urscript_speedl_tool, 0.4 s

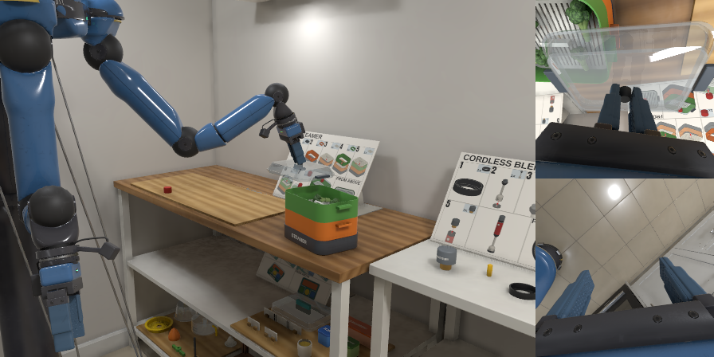R -336 446 741, 17 94 -30, 21 -33 -92, 94. L 103 294 1557, 34 94 11, -32 0 95, 17. Base. Camera 530, 0 22 97, 100 0 0

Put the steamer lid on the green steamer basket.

speedl(in_tool([0.000, 0.000, 0.000, 0.00, 0.00, 0.00]), a=5) # right
rq_move(0) # right
speedl(in_tool([-0.023, -0.226, -0.016, 0.02, -0.01, 0.08]), a=5) # left
rq_move(255) # left
set_base([0.000, 0.000, 0.000])
